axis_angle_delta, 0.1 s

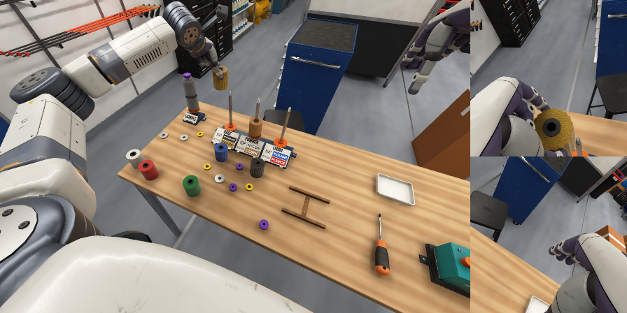R 610 -134 455, 0 0 -100, 100 0 0, 96, tips 15 -12 123, 21 106 124, 4 106 125, -13 107 122, -28 104 102. L 690 364 321, 24 -33 -91, -82 -57 0, 33, tips 15 -13 124, 15 -78 125, 6 -45 62, -10 -42 56, -22 -42 51. Base. Head 25 51. Camera 119 33 646, 57 27 -78, 43 -90 0

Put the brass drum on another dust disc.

right position: 0.0 0.0 0.0
left position: 0.2 -0.5 -0.2; rotation: 0.50 -0.82 0.29 0.1; gripper: 1.8; thumb: 0.2 -2.0 -0.3; index: 0.2 1.9 -0.4; middle: 0.0 0.0 0.0; ring: 0.0 0.1 0.1; little: 0.0 0.0 0.0
